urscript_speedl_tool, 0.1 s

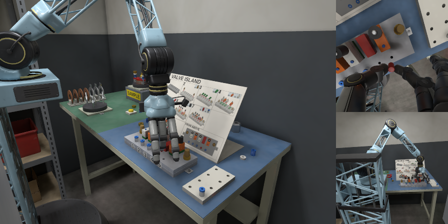R -26 349 633, 2 100 -5, 21 -5 -98, 10, tips 0 -20 175, 30 96 176, 0 14 177, -30 95 176. Base. Camera 443, 0 35 94, 100 0 0

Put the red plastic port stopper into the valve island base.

speedl(in_tool([-0.024, -0.065, 0.079, 0.00, 0.00, 0.00]), a=5)
rq_move(255)
set_thumb([0.000, 0.000, 0.000])
set_index([0.000, 0.000, 0.000])
set_middle([0.000, 0.000, 0.000])
set_ring([0.000, 0.000, 0.000])
set_base([0.000, 0.000, 0.00])
